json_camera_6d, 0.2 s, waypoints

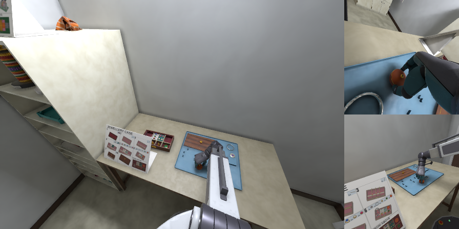R 214 412 937, 0 77 63, -97 15 -18, 21, tips 15 16 122, 15 73 123, 7 32 76, -8 29 69, -16 30 60. Base. Camera 934, 0 -78 -63
{"arm": {"position": [0.214, 0.412, 0.937], "rotation": [0.229, 0.617, -0.753, -0.973, 0.145, -0.178], "gripper": 0.021, "thumb": [0.015, 0.016, 0.122], "index": [0.015, 0.073, 0.123], "middle": [0.007, 0.032, 0.076], "ring": [-0.008, 0.029, 0.069], "little": [-0.016, 0.030, 0.060]}, "base": [0.000, 0.000, 0.000]}

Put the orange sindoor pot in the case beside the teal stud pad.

{"arm": {"position": [0.214, 0.406, 0.931], "rotation": [0.230, 0.617, -0.753, -0.973, 0.145, -0.178], "gripper": 0.006, "thumb": [0.016, 0.034, 0.118], "index": [0.017, 0.056, 0.120], "middle": [0.007, 0.032, 0.072], "ring": [-0.008, 0.028, 0.065], "little": [-0.016, 0.030, 0.059]}, "base": [0.000, 0.000, 0.000]}
